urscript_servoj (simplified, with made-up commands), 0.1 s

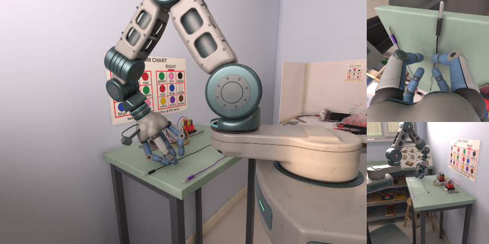R joints 6 1 23 124 25 59 45, 409 -132 879, -48 -16 -86, 33 -94 -1, 36, tips 0 -27 158, 25 0 156, 0 27 157, -27 0 157. Torso joints 578. Base. Camera 239 434 1120, 22 -95 -22, -98 -22 -4
servoj([0.1119, 0.0138, 0.3945, 2.1694, 0.4373, 1.0248, 0.7799])
rq_move(198)
set_thumb([0.000, -0.027, 0.158])
set_index([0.025, 0.000, 0.156])
set_middle([0.000, 0.027, 0.157])
set_ring([-0.027, 0.000, 0.157])
set_torso([0.578])
set_base([0.000, 0.000, 0.0000])

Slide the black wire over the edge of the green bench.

servoj([0.0589, 0.0170, 0.4207, 2.1246, 0.4083, 1.0597, 0.8435])
rq_move(197)
set_thumb([0.000, -0.028, 0.157])
set_index([0.032, 0.000, 0.158])
set_middle([0.000, 0.028, 0.157])
set_base([0.000, 0.000, -0.0004])
